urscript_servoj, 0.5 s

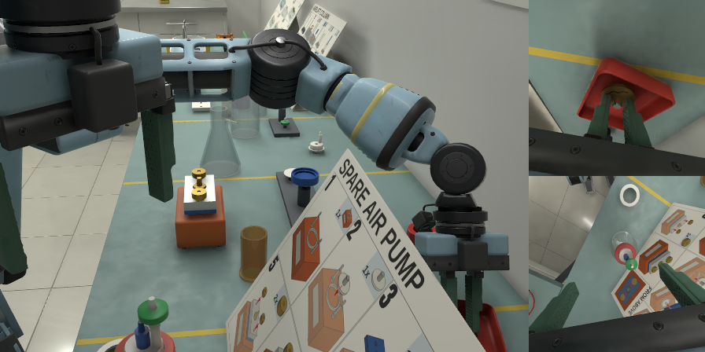R joints 133 -2 -74 72 -77 110 -101, 456 63 312, 0 0 -100, 0 100 0, 110. L joints -60 126 60 57 134 -54 -61, 634 467 25, 32 -35 -88, 74 67 0, 19. Torso joints 424. Base. Camera 738 -91 494, -56 69 -45, 77 64 2
servoj([2.3209, -0.0329, -1.2859, 1.2554, -1.3406, 1.9192, -1.7663]) # right
rq_move(0) # right
servoj([-1.0465, 2.1990, 1.0477, 0.9896, 2.3361, -0.9436, -1.0699]) # left
rq_move(212) # left
set_torso([0.424])
set_base([0.000, 0.000, 0.0000])

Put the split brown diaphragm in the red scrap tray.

servoj([2.3211, -0.0322, -1.2856, 1.2571, -1.3402, 1.9192, -1.7651]) # right
servoj([-0.9995, 2.1872, 1.0394, 1.0125, 2.3186, -0.9695, -1.0419]) # left
rq_move(189) # left
set_base([0.000, 0.000, -0.0003])
